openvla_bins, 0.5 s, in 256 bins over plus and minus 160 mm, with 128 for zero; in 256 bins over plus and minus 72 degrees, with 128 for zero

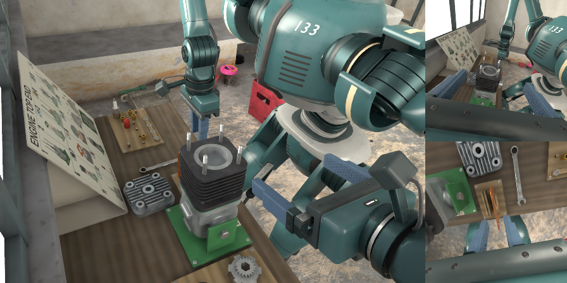R -34 -24 801, -3 78 62, -48 -56 68, 30. L 112 45 421, -46 -36 81, 89 -24 39, 110. Base. Camera 1366, 6 -77 -63

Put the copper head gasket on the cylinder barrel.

128 128 128 128 128 129 69 128 128 128 128 128 128 254 128 128 128
